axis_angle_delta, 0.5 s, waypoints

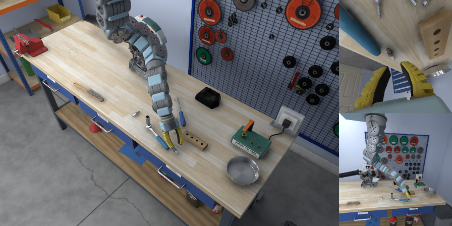R 450 -82 57, 54 -30 -79, 50 87 0, 30. Base. Camera 853 -782 1150, -36 58 -73, 85 53 -1

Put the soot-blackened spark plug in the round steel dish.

position: -1.4 0.7 0.0; rotation: -0.87 -0.07 -0.49 0.1; gripper: 6.2
base: 0.0 0.0 0.0
